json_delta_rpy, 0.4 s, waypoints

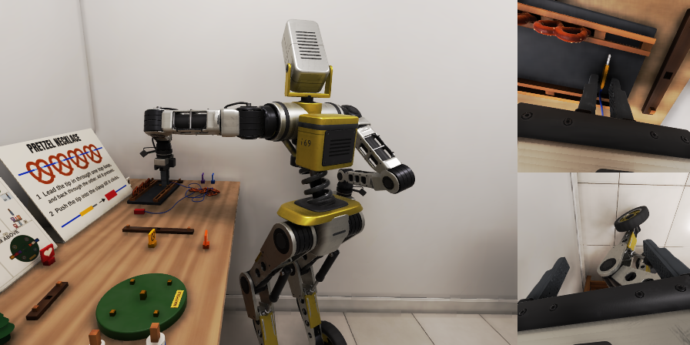R 80 -302 661, 0 -2 -100, -96 30 0, 110. L 512 366 806, 0 1 -100, 81 -58 0, 18. Base. Camera -709 678 1208, 80 -53 -27, -54 -84 4

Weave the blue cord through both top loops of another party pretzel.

{"right": {"position": {"x": 0.0, "y": -0.3, "z": 0.2}}, "left": {"position": {"x": -4.5, "y": -3.9, "z": -1.5}, "rotation": {"roll": -0.6, "pitch": 0.1, "yaw": 0.5}}, "base": {"forward": 0.1, "left": -0.1, "turn_left": 0.0}}
